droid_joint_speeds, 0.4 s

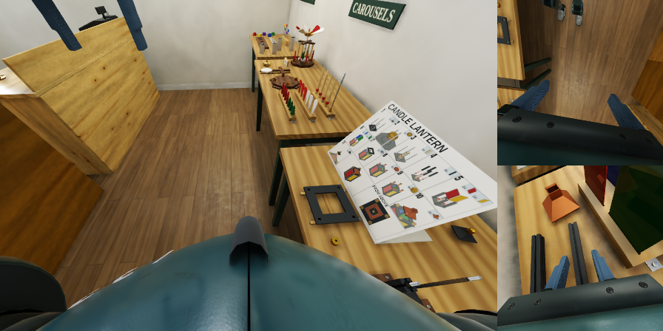R joints 72 103 -144 60 -76 67 140, -122 -710 48, -70 11 -71, 14 99 1, 43. L joints 147 34 -128 77 -47 101 -148, 461 251 492, 0 0 -100, 0 100 0, 110. Torso joints 500. Base. Head 0 49. Camera 107 0 566, 66 0 -75, 0 -100 0

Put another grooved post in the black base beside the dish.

[-0.95, -0.57, -0.14, -0.26, 1.23, -0.51, -0.37, 0.61, 0.00, 0.01, 0.00, 0.02, 0.00, -0.01, 0.01, 0.00, 0.004, 0.000, 0.000, 0.000, 0.00, 0.00]
